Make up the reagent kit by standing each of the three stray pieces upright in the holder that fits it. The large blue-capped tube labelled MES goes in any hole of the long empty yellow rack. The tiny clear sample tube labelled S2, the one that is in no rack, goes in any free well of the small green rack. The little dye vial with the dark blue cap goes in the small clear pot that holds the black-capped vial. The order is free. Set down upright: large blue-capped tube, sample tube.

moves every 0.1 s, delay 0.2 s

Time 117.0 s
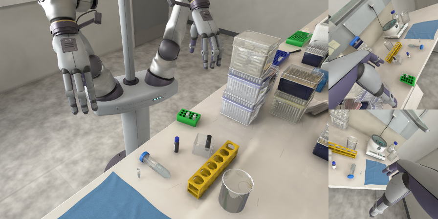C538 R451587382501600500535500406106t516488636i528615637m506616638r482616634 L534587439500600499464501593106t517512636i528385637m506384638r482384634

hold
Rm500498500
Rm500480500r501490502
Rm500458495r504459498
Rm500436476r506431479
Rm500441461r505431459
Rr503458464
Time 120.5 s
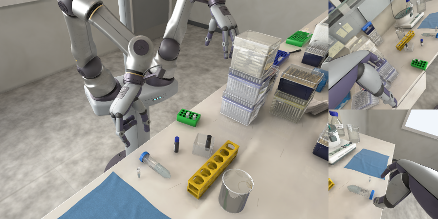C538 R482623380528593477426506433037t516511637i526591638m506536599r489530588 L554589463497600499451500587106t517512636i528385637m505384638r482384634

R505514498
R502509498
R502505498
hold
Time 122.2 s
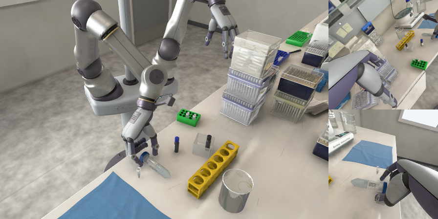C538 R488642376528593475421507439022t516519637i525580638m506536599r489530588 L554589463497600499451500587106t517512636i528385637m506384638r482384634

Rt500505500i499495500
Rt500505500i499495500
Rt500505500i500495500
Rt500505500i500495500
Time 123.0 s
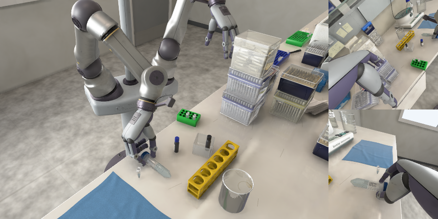C538 R488643375528593475421508439008t516528637i524569639m506536599r489530588 L554589463497600499451500587106t517512636i528385637m505384638r482384634

R501492500m500498495r500499495
R501485500t502514497i499488496m500498495r500499495
R504482499499497503500m500498495r500499495
R508482498499493506500m500498495r500499495
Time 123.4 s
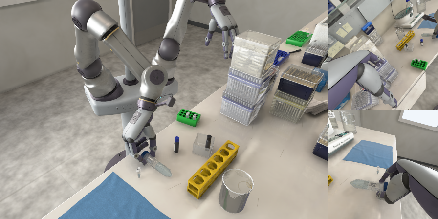C538 R489641375528593475421507439005t515530636i524568638m505535594r489529584 L554589463497600499451500587106t517512636i528385637m506384638r482384634

R512484498498490509500t504513497m500498495r500499495
R515487497497488512500m500499495r500499495
R517490497497488513500m500499495r500499495
R517490498497488513500m500499495r500500495
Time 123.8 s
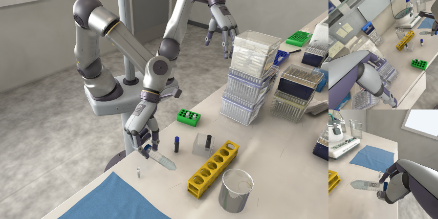C538 R492634375523594475427500432004t515530637i524568638m506532588r489528578 L554589463497600499451500587106t517512636i528385637m506384638r482384634

R517490499496487513500
R517490499496488513500m500500496r500501497
R517490499497488514500
R517490499497488514500
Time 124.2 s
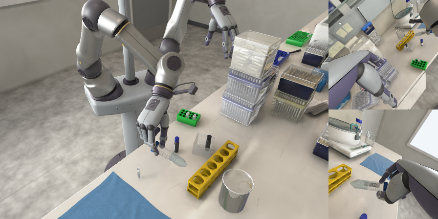C538 R498630374510596474440485421003t515530637i524568638m506531583r489527572 L554589463497600499451500587106t517512636i528385637m505384638r482384634

R517489500497488513500
R517490500497488513500
R517490500496487513500
R517490499496487513500
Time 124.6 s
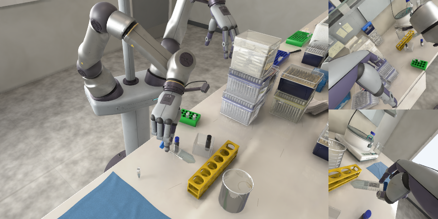C538 R505624373493595469463469412003t515530637i524568638m505531580r489528570 L554589463497600499451500587106t517512636i528385637m506384638r482384634

R516490499497488513500
R516490500497488513500
R517491500497488513500
R517491500497488513500
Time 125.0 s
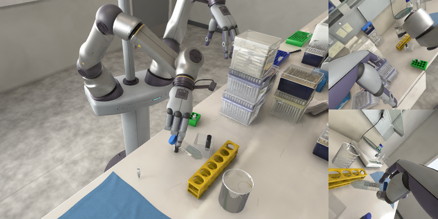C538 R512620373480590462488459409003t515530637i524568638m506531579r489528570 L554589463497600499451500587106t517512636i528385637m505384638r482384634

R516491500496488513500
R515491500496488513500
R516491500497488513500
R516490500497488513500
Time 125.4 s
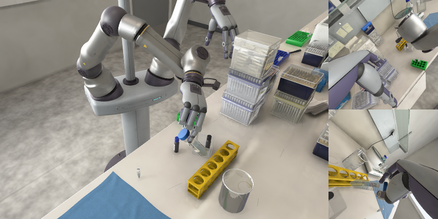C538 R519615373470583453514455412003t515530637i524568638m506531579r489528570 L554589463497600499451500587106t517512636i528385637m506384638r482384634

R516491500497488513500
R516491500497487514500
R516492500497487514500
R515491499497488513500
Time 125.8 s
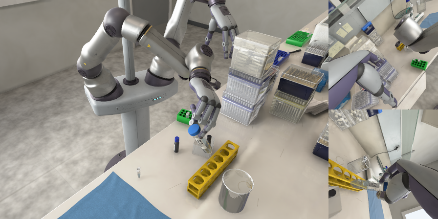C538 R526611372463573443538456419003t516530637i524568638m506531579r489528570 L554589463497600499451500587106t517512636i528385637m506384638r482384634

R515491499497488513500
R514491500497488513500
R515491500497488513500
R515491499497488513500
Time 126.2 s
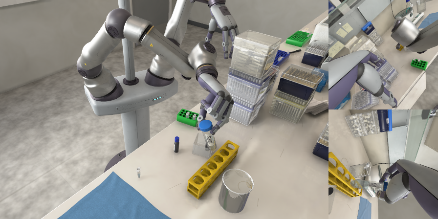C538 R532606372461562433562463430003t516530637i524568638m506531579r489528570 L554589463497600499451500587106t517512636i528385637m505384638r482384634

R515493499496488513500t505513497i499487496m500501499
R514495499496488513500
R514502498496490511500
R512508497497493508500
